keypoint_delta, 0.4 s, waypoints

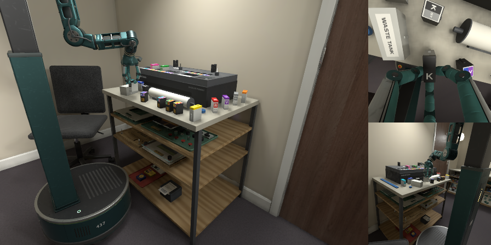R -312 223 1168, 0 100 0, 52 0 -86, 22, tips 0 -20 152, 17 10 153, -15 9 151. Base. Camera 1107, 1 38 92, 100 -2 0

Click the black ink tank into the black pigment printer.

R503447524507500489493500512t500517492i480486488m517490490
